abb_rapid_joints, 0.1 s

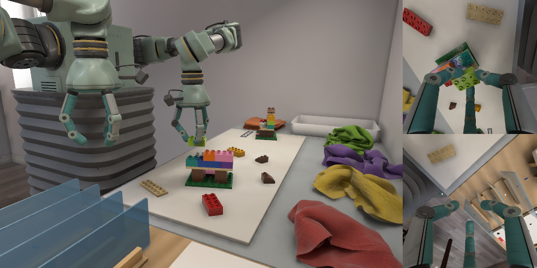R joints 114 59 -109 135 -111 100 -67, 352 -262 190, 0 0 -100, 33 -94 0, 47, tips 0 -31 147, 27 16 147, -27 16 147. L joints 99 14 -102 110 -114 93 -95, 417 5 133, 1 1 -100, -95 -31 -2, 29, tips 0 20 145, 20 -11 146, -22 -11 146. Torso joints 357. Base. Camera 758 -608 317, -45 86 -24, 89 46 0
T_ROB_R: MoveAbsJ [114.2,58.9,-109.4,134.6,-110.8,99.5,-67.1], vmax, fine, tool0;
T_ROB_R: g_MoveTo 46.8;
T_ROB_R: Set_thumb [0.0,-31.2,146.5];
T_ROB_R: Set_index [27.4,15.7,146.7];
T_ROB_R: Set_middle [-27.2,15.6,146.7];
T_ROB_L: MoveAbsJ [98.6,14.4,-102.4,109.9,-114.5,93.2,-95.2], vmax, fine, tool0;
T_ROB_L: g_MoveTo 28.5;
T_ROB_L: Set_thumb [0.0,19.5,144.7];
T_ROB_L: Set_index [20.3,-10.7,145.9];
T_ROB_L: Set_middle [-21.5,-11.2,145.7];
Set_torso [356.8];
Set_base [0.0,0.0,0.0];

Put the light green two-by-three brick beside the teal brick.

T_ROB_R: MoveAbsJ [114.2,58.8,-109.3,134.6,-110.7,99.5,-67.0], vmax, fine, tool0;
T_ROB_R: g_MoveTo 46.4;
T_ROB_R: Set_thumb [0.0,-31.1,146.4];
T_ROB_R: Set_index [27.2,15.5,146.8];
T_ROB_R: Set_middle [-27.4,15.5,146.7];
T_ROB_L: MoveAbsJ [98.2,11.2,-102.1,106.2,-114.1,93.1,-95.5], vmax, fine, tool0;
T_ROB_L: g_MoveTo 13.6;
T_ROB_L: Set_thumb [0.0,8.2,139.2];
T_ROB_L: Set_index [0.4,-1.6,135.8];
T_ROB_L: Set_middle [-1.8,-2.0,135.9];
Set_base [0.0,-0.1,0.0];
